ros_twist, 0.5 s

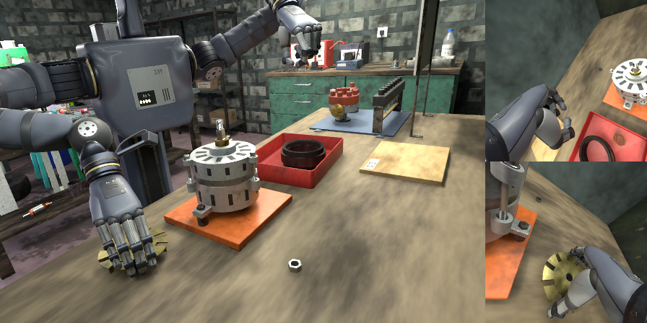R 511 -238 16, 5 -1 -100, 100 -8 5, 96, tips 17 -14 122, 21 112 121, 4 110 124, -13 109 121, -28 103 103. L 513 184 274, 1 0 -100, -97 25 -1, 7, tips 18 -32 107, 18 -63 108, 6 -43 74, -10 -40 66, -21 -39 60. Camera 1002 -344 345, -75 55 -37, 62 78 -9

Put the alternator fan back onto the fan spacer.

right_twist: {linear: {x: 0.000, y: 0.002, z: 0.041}, angular: {x: 0.00, y: 0.00, z: 0.00}}
right_gripper: {position: 0.095}
right_thumb: {thumb_x: -0.005, thumb_y: -0.002, thumb_z: -0.001}
right_index: {index_x: 0.000, index_y: -0.002, index_z: 0.001}
right_middle: {middle_x: 0.000, middle_y: 0.000, middle_z: 0.000}
right_ring: {ring_x: 0.001, ring_y: -0.003, ring_z: 0.001}
right_little: {little_x: 0.000, little_y: 0.000, little_z: 0.000}
left_twist: {linear: {x: 0.000, y: 0.000, z: 0.000}, angular: {x: 0.00, y: 0.00, z: 0.00}}
left_gripper: {position: 0.006}
left_thumb: {thumb_x: 0.000, thumb_y: 0.000, thumb_z: 0.000}
left_index: {index_x: 0.000, index_y: 0.000, index_z: 0.000}
left_middle: {middle_x: 0.000, middle_y: 0.000, middle_z: 0.000}
left_ring: {ring_x: 0.000, ring_y: 0.000, ring_z: 0.000}
left_little: {little_x: 0.000, little_y: 0.000, little_z: 0.000}
